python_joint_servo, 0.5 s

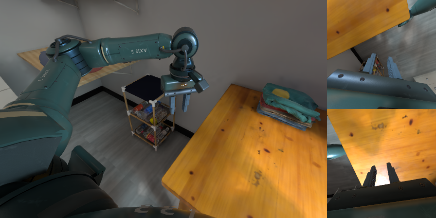R joints 96 52 -85 111 -83 98 -30, 423 -212 914, 0 1 -100, 100 -1 0, 30. L joints 98 52 -86 111 -82 98 -69, 419 211 919, 0 0 -100, -77 64 0, 34. Torso joints 279. Base. Head 35 40. Camera 99 49 1217, 63 44 -64, 57 -82 0
right.servo_j([1.676, 0.903, -1.478, 1.934, -1.445, 1.705, -0.522])
right.gripper.move(0.030)
left.servo_j([1.712, 0.899, -1.505, 1.946, -1.425, 1.707, -1.208])
left.gripper.move(0.034)
torso.move(0.279)
base.move(0.000, 0.000, 0.000)
head.move(0.610, 0.699)

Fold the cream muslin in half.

right.servo_j([1.676, 0.902, -1.478, 1.934, -1.445, 1.706, -0.521])
left.servo_j([1.711, 0.900, -1.505, 1.945, -1.425, 1.707, -1.209])
base.move(0.021, -0.080, 0.000)
head.move(0.609, 0.700)
